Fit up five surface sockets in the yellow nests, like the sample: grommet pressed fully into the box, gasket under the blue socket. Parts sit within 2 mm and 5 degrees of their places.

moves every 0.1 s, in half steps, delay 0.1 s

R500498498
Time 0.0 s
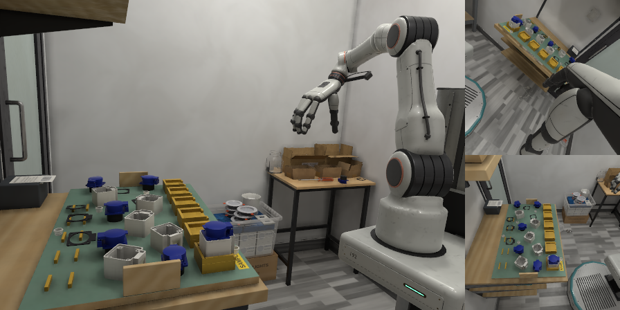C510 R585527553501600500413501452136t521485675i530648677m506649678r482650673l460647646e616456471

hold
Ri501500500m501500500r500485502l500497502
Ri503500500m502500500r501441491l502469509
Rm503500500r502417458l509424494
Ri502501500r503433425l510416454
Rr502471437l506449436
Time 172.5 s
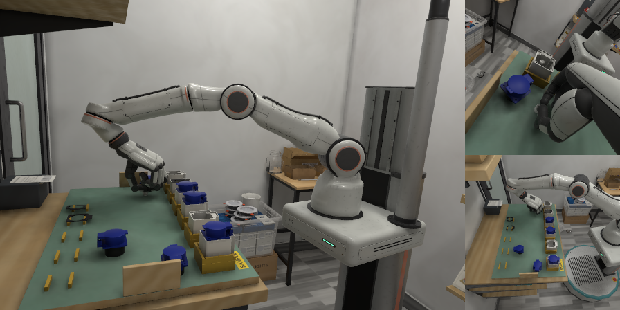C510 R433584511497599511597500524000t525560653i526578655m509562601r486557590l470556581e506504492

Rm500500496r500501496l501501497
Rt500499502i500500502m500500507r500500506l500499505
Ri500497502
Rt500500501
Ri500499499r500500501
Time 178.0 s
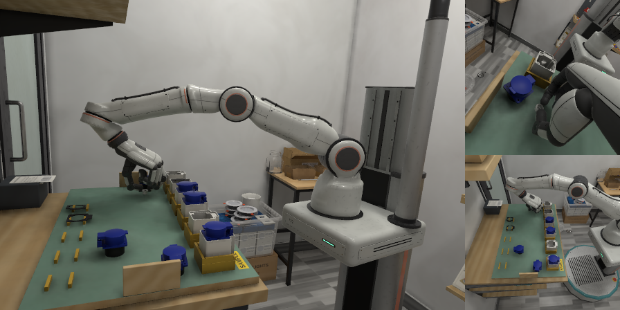C510 R432580512496599510597501523002t525549655i526582657m509562593r486558583l470558575e506503493

R508402510462532513500m500501497r499501497l500501498
R512414516453540517500
R518442515451542518500m500502498r499502498
R525460517452540515500
R529468521452540515500
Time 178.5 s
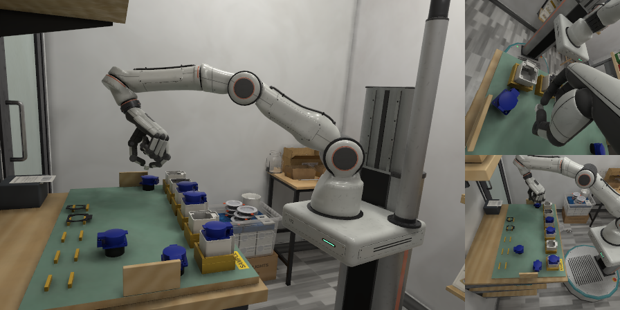C510 R434560513481596478598517489003t524549655i526582657m509564589r486560580l469560573e516489508

R533474521455538517500
R543484525453540517500
R555490530449544520500
R565498538445548522500
R571502538443548522500
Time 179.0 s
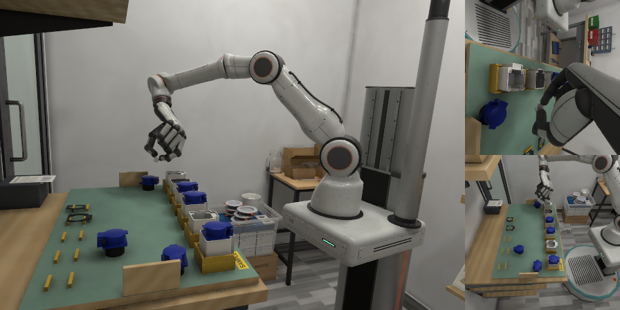C510 R441555517457577454585517450003t524549655i526582657m509564589r486560580l469560573e531476518

R579508540439550522500
R585512541439552522500
R585520543445548522500
R575536540460532515500
R559556530478518507500
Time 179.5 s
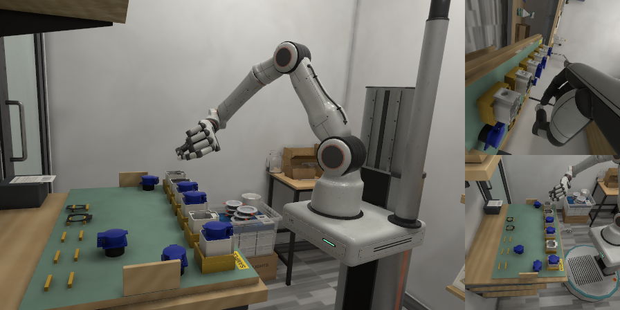C510 R462556530419534452548491413003t524549655i526582657m509564589r486560580l469560573e552469532

R528570515492506502500
R508576502
R496568496
R496548496
R500524498
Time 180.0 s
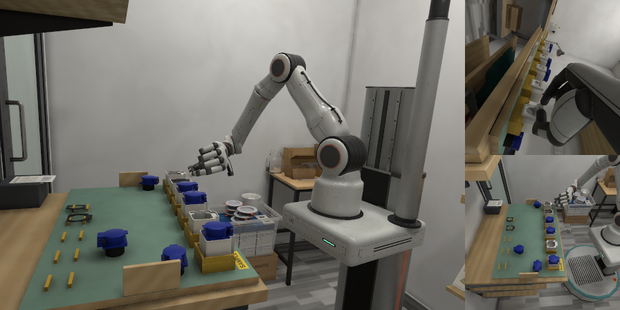C510 R467574533416528453545486412003t524549655i526582657m509564589r486560580l469560573e547478541

R502506498
hold
hold
hold
hold
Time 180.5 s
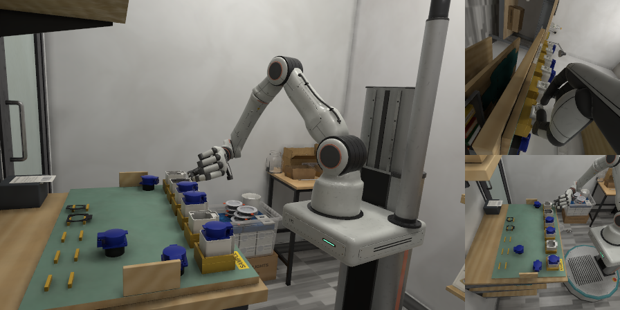C510 R467576533416529454544486411003t524549655i526582657m509564589r486560580l469560573e546478542

R500498496
hold
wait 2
R494498496
R488496494
R490496494
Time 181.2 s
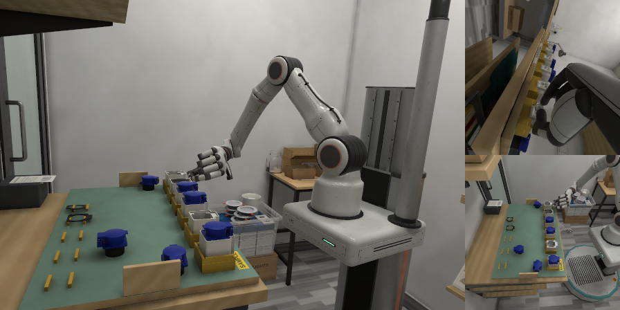C510 R466576532416529454544486411003t524549655i526582657m509564589r486560580l469560573e546478541

R494496494
R496496498
R496494500498502502500
R500498498496508510500
R502504494495514518500
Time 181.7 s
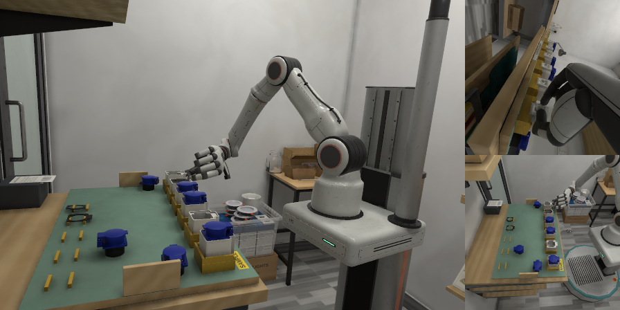C510 R464575532416528454544486411003t524549655i526582657m509564589r486560580l469560573e546478541

R502506494493516522500
R500506494493516520500
R500504496496510512500
R500500496
hold
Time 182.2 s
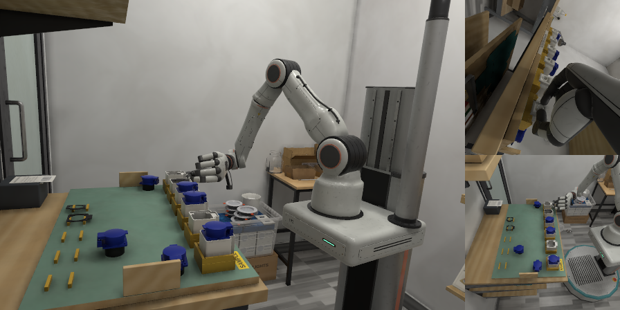C510 R463576531408512464535487407003t524549655i526582657m509564589r486560580l469560573e545480544

hold
R498500496498500502500
R496502494498502504500
R494500494
R496498496500502502500
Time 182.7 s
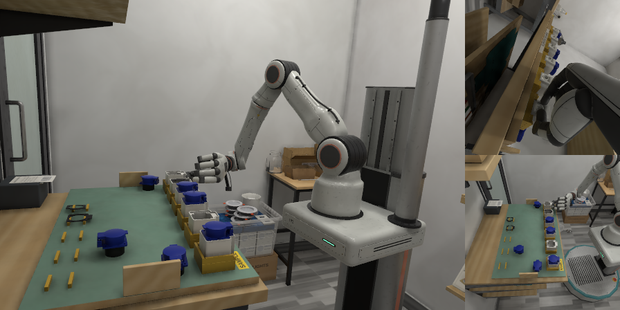C510 R462576531407510464534487407003t524549655i526582657m509564589r486560580l469560573e545481544

hold
hold
R498500498t501505498i501496498
R500500500t500502499i500499499
Rt500499500i500501500
Rt500498500i500501500
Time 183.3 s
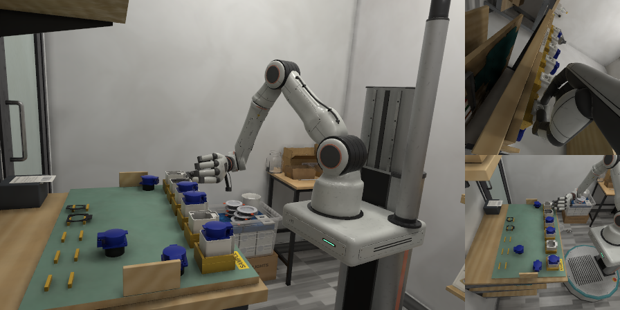C510 R462576531407510465534487407003t525549655i526582657m509564589r486560580l469560573e545481544

Rt500497500i500502500
hold
hold
hold
hold
hold
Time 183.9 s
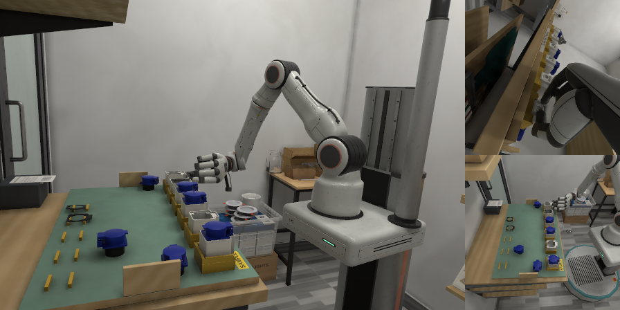C510 R462576531407510465534487407006t524546654i526584656m509564589r486560580l469560573e545481544

R512498502r501500500l499500500
R522496503t500501500m500498517r501497514l500496512
R518480503t500503500m500498512r501497510l500497508
R508458502504496502500m500500509
R502422498518488509500m500500503r499500503l501500502
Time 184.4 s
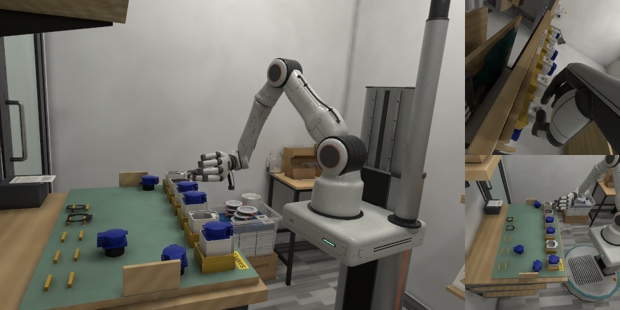C510 R465571532407510464535488407003t525549654i526585656m509562601r487557590l468556581e548478542

R496396492533480521500m500500503
R481408477547470533500m500500503r499500503l501500502
R465440461555462540500l501500502
R452468449557456546500r500500501
R448488444555454548500
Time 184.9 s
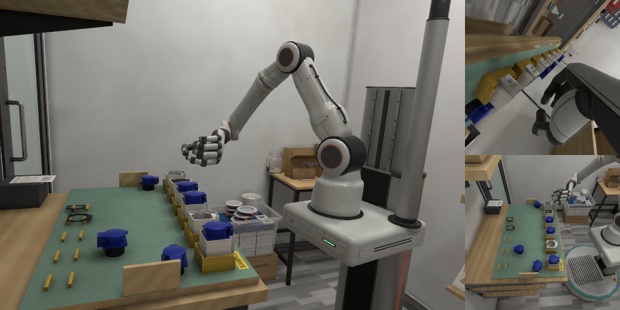C510 R461552525417503445553533422003t525549654i526585656m509562605r486557593l470556584e552467530

R448496444554452550500
R448498444552452550500
R448496444548452551500
R446496444546450551500
R446494444546448551500
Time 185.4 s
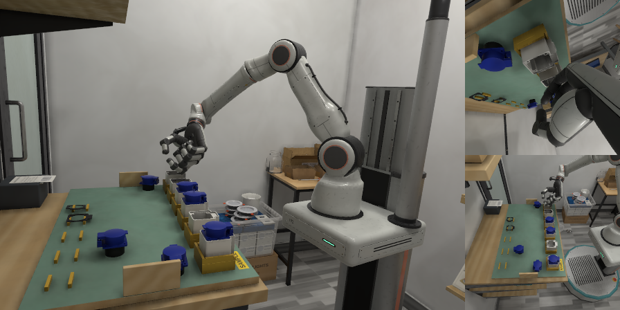C510 R448552508450503413547585476003t525549654i526585656m509562605r486557594l470556585e545467522

R446494442544446551500
R446492440542444551500
R446492440537444549500
R446490438538444551500
R448492436535444549500
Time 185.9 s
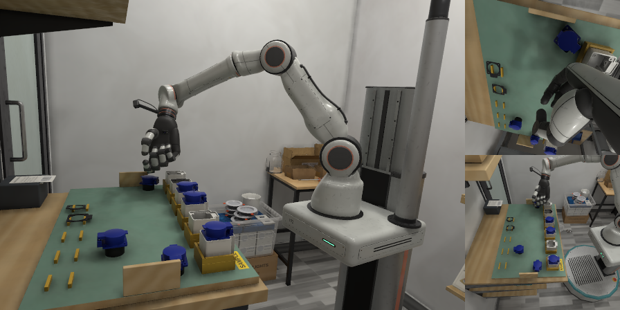C510 R435551491500529404494596529003t525549654i526585656m509562605r486557594l470556585e535470511

R448488434535442549500
R450490433535442549500
R452490433535440549500
R454490431535438549500
R456490431533440549500
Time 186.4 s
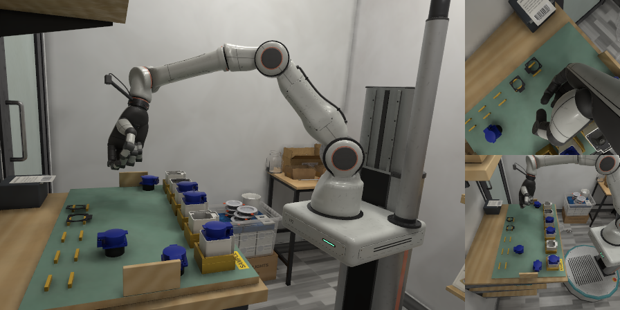C510 R422551474530565430434567534003t525549654i526585656m509562605r486557594l470556585e529473500

R458490429533440549500
R464496433533440547500
R468504439533442547500
R474522445535442549500
R483540453535442547500
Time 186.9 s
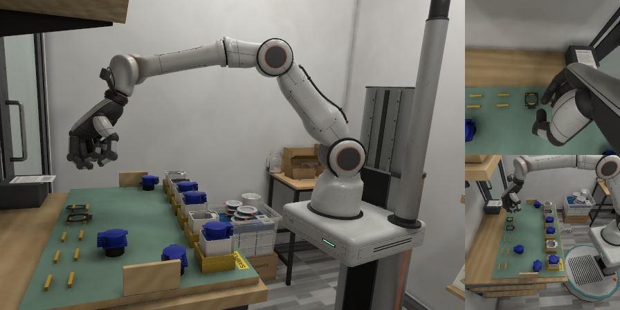C510 R412552460526592470404529503003t525549654i526585656m509562605r486557594l470556585e529472491

R493562470529452541500l500499500
R502576484523462533500
R508582496517474526500
R508580500511484518500
R506570504504492510500
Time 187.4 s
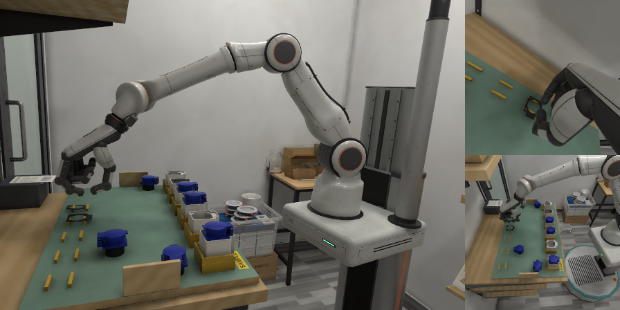C510 R409573455501600500406501467003t525549654i526585656m509562605r486557594l470555585e533470485

R504554504500496504500
R504530504
hold
R504500502500502500500
hold
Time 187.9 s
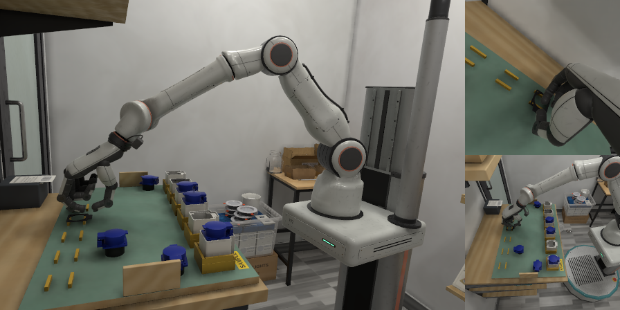C510 R409580455499600501406500465003t525549654i526585656m509562605r486557594l470555585e531471485

hold
R502498500
hold
R502506500
R502524500
R502528502500502500500t500505500i500495500
R502514502
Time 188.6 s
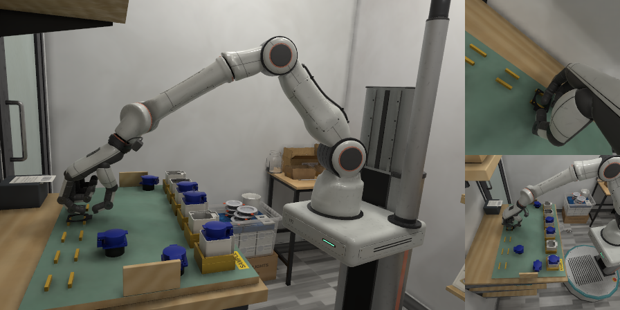C510 R409584455500600501406500466002t525549655i526584657m509562605r486557594l470555585e530473485

Ri500496501
R504502500t500500499i500499500
Rt500502498i500497498m500500497r500501497l501501498
Rt500503498m500499495r500500496l501501496
Rr500500496
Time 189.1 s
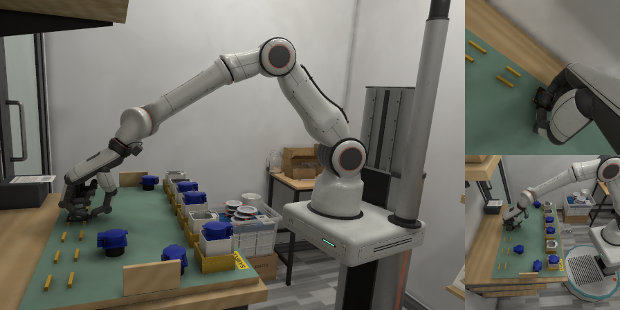C510 R409584455499600501406500466000t524551655i526581656m509562604r486557593l470555584e530473485

Rt501504498m500500495r500500496l501501496
Rm500500495r500500496l501501497
Rm500500496r500501496l500501497
Rm500500496r500501496l500501497
R502492500
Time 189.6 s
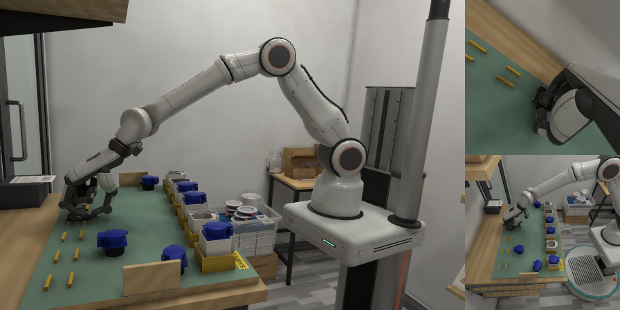C510 R409585455499600501406500466000t525551655i526581656m509561596r486558586l470557577e530473484

R502478500m500501497r500501497l500501497
R502468504
R506468510m500502498r499502498
R523474533
R548472569500500498500
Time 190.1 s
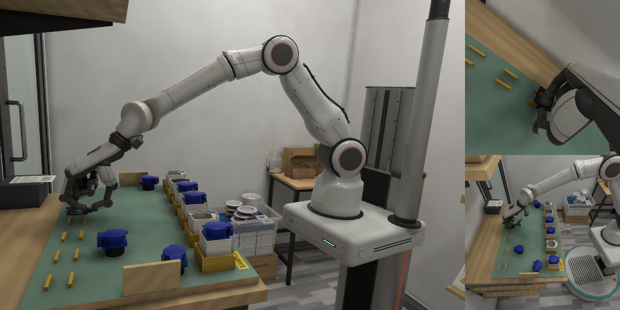C510 R410580456499600501406500466000t525552654i526581656m509563592r486559582l469559574e532471485

R565470594502500496500
R571474602502500492500
R573480606504500490500
R571480606504500490500
R573480608504502488500
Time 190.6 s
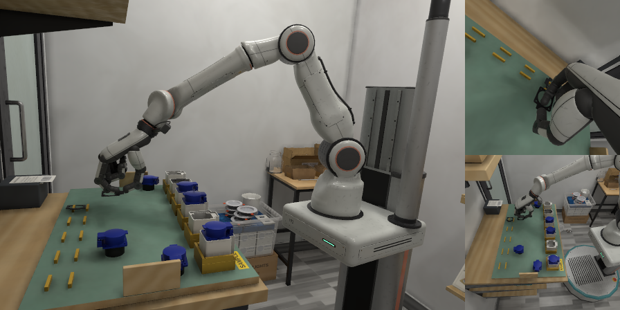C510 R428573483503600503406504466000t525552654i526581656m509564591r486560582l469559574e548460495

R573480604504502488500
R573480606504500488500
R573480606504500488500
R573482606504500490500
R573482608506500490500
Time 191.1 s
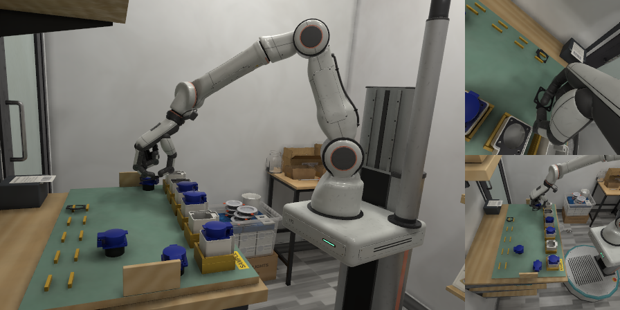C510 R447568511511599505406512468000t525552654i526581656m509564591r486560582l469559574e560456501

R565490594
R552502572502500494500
R533510547502500494500
R515506522
hold
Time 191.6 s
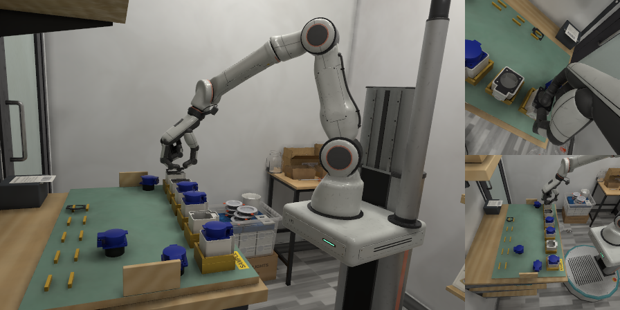C510 R460567531515599506407516468000t525552654i526581656m509564591r486560582l469559574e564455503

hold
hold
R502508500500496506500
R502514500498494512500
R502512500
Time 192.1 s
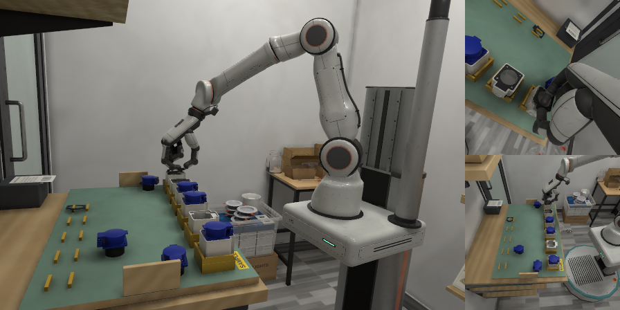C510 R460569531513599507407515466000t525552654i526581656m509564591r486560582l469559574e565455504

hold
R498502498
R496500498500500502500
R498500498500500504500
R502500500498500504500t500503499
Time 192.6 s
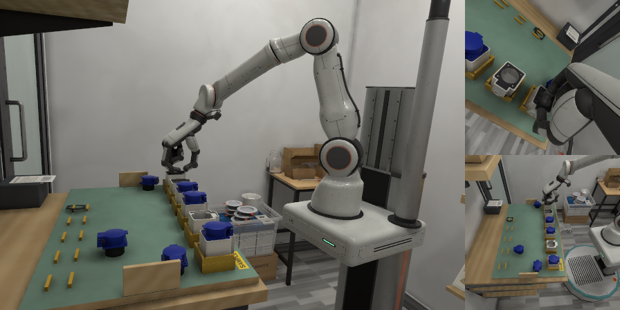C510 R460570531510599506407512465000t525552654i526581656m509564591r486560582l469559574e564455504

Rt500501500i500499500
Rt500499500i500501500
Rt500498500i500502500
Rt500497500i500503500
Rm500499506r500499503l501498503
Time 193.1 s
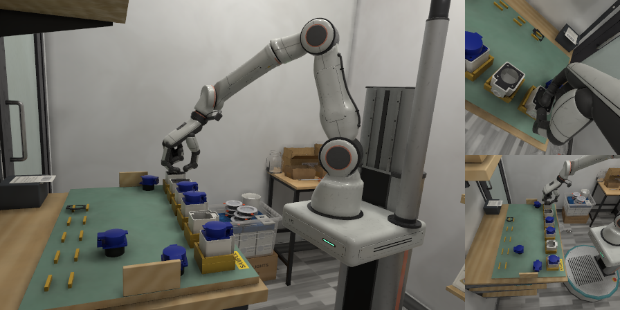C510 R460570531509599505407510465001t525550654i526583656m509564591r486560582l469559574e565455504

Rm500498510r500499505l500498505
Rt500499500m499499510l500499505
Rm499500507r500500503l500499503
Rr500500503l501500502
Rm500500502r500500503l501500502
